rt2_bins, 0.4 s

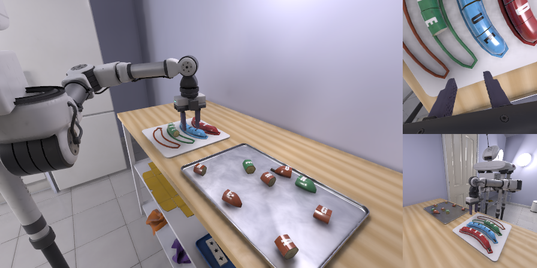R 663 145 85, 0 1 -100, 99 -14 0, 44. Base. Camera 326 -458 379, 49 76 -43, 84 -55 -2

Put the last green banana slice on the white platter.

0 144 58 128 127 128 101 152 128 128 128
